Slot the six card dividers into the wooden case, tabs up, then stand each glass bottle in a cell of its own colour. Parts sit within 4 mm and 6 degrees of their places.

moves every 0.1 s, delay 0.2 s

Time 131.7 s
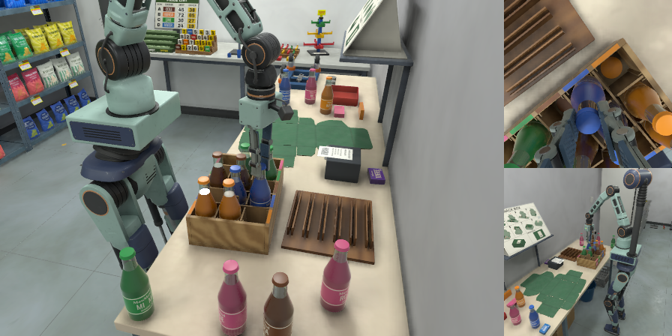C530 R507609443501600500442501418026e451476469

hold
hold
R500502500500500500519
R500501500
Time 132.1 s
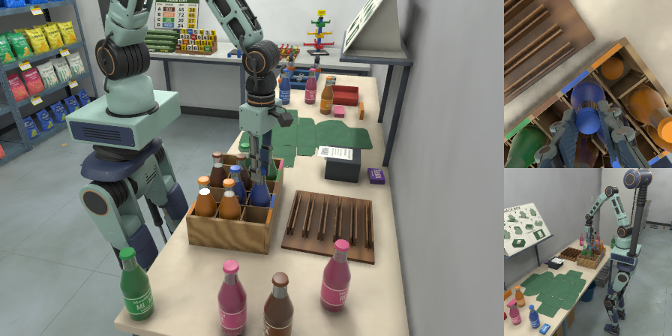C530 R507612443501600500443500418026e452477468

hold
R500498500
hold
R500496500
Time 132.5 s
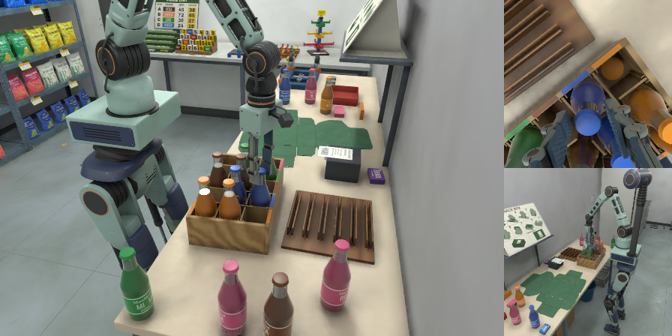C530 R507612443501600500443500418045e453477468

R499485500
R499475497
R496474483
R493480466
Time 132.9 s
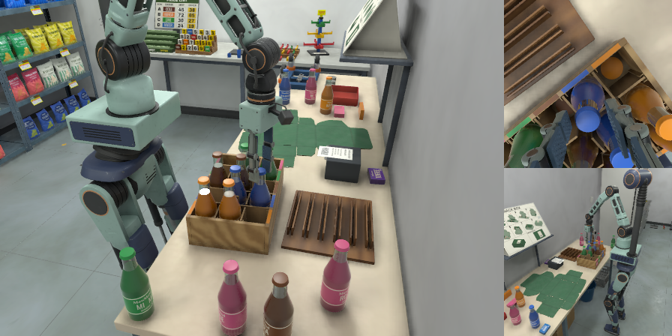C530 R507609443501600500442500418045e451476469

R492490453
R490498448
R490501447
R490501446
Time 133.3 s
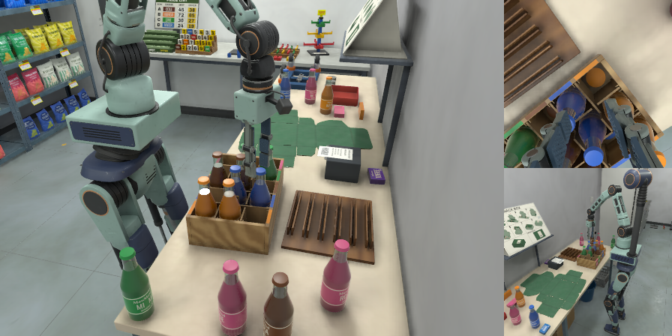C530 R504600429501600500443501418045e446475467

R489501447
R490501448
R490501447
R490501447e498518471
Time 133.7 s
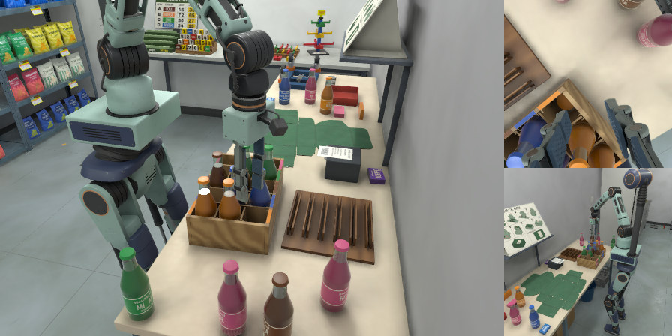C530 R499601406501600500443501418045e447480455

R490501447
R490501448
R491501455
R493502464
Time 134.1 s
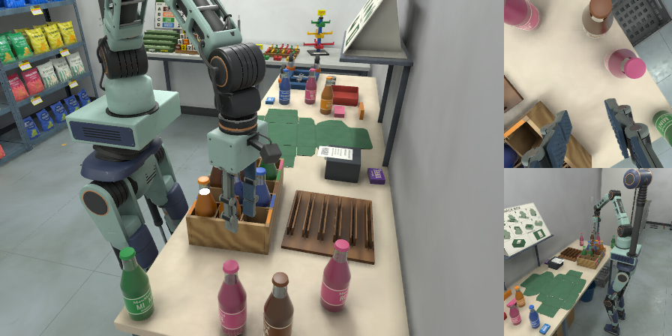C530 R494601382501600500443501418045e447488443

R495505477
R498507488
R500504495
hold
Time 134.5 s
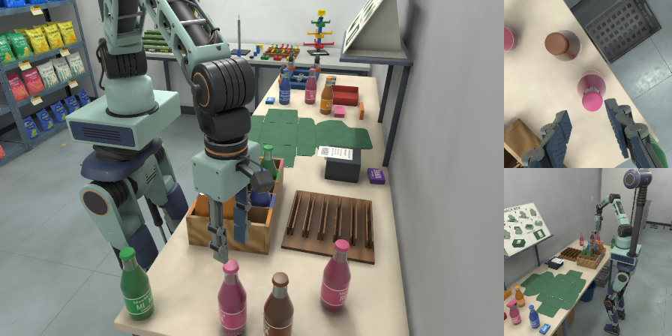C530 R491602366501600500443501418045e447497434

hold
R500500501
R500502501
R500509500
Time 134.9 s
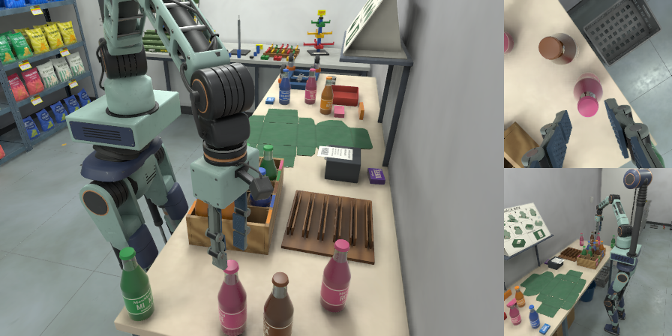C530 R491603365501600500443500418045e447498433

R500517500500500501500
R500521501
R501521501
R500516500
